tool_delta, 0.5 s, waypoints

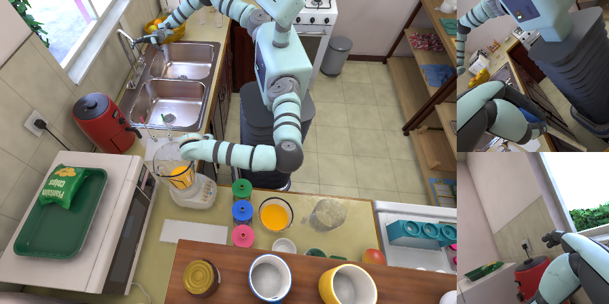R -437 752 1063, 13 19 -97, -92 -35 -19, 81, tips 13 -31 89, 18 110 90, 3 110 91. L -101 801 496, 10 100 -1, -11 0 -99, 2, tips 13 -31 104, 20 -44 105, 5 -48 105. Base. Camera 2026, -4 85 52, 100 5 0

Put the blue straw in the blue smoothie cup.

R500500500t500501500i500500500m500501501 L621648490501501492498t500494498i499503499m500504498 B500500500
